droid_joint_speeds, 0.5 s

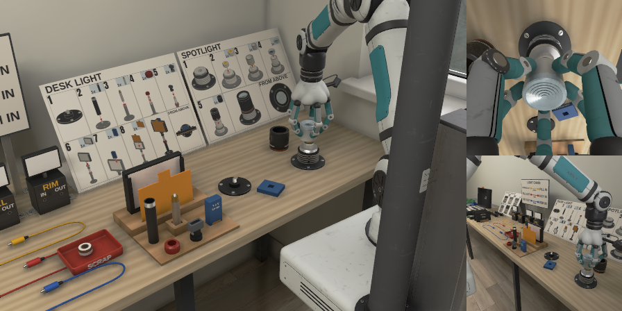R joints 22 30 93 0 57 -150, 586 -217 106, -1 0 -100, -61 79 1, 42, tips 0 -28 146, 27 -8 146, 17 23 146, -18 24 146, -27 -9 145. Torso joints 557. Base. Camera -423 683 753, 74 -47 -48, -55 -84 -2

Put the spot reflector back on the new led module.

[0.01, 0.02, 0.01, 0.00, -0.02, -0.01, 0.83, 0.000, 0.000, 0.000, 0.000, 0.000, 0.000, -0.003, -0.001, -0.002, 0.000, 0.000, 0.000, 0.000, 0.000, 0.000, 0.000, 0.000, 0.000, 0.000]
